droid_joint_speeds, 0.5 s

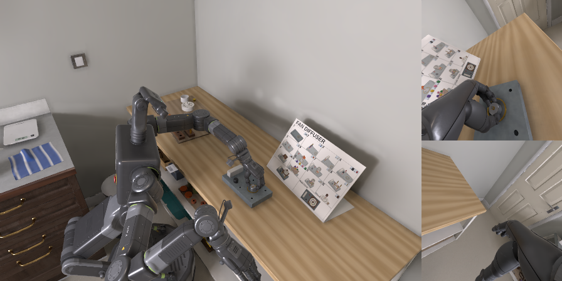R joints 119 111 -72 114 -109 97 -140, 301 -604 182, 0 0 -100, 70 -72 0, 96, tips 15 -12 123, 21 106 124, 4 106 125, -13 107 122, -28 104 102. L joints 99 3 -85 78 69 -61 32, 546 -161 50, -1 -1 -100, -67 74 0, 20, tips 15 -28 124, 23 -64 125, 6 -63 125, -10 -43 56, -22 -42 51. Torso joints 164. Base. Camera 90 -1040 1033, 22 78 -59, 96 -28 -1

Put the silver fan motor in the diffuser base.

[0.00, 0.00, 0.00, 0.00, 0.00, 0.00, 0.00, 0.00, 0.000, 0.000, 0.000, 0.000, 0.000, 0.000, 0.000, 0.000, 0.000, 0.000, 0.000, 0.000, 0.000, 0.000, 0.000, 0.00, 0.00, 0.00, 0.00, 0.00, 0.00, 0.00, 0.74, -0.003, 0.036, 0.009, 0.003, -0.022, 0.005, 0.001, -0.021, 0.006, 0.000, 0.000, 0.000, 0.000, 0.000, 0.000, 0.000, 0.000, 0.000, 0.000]
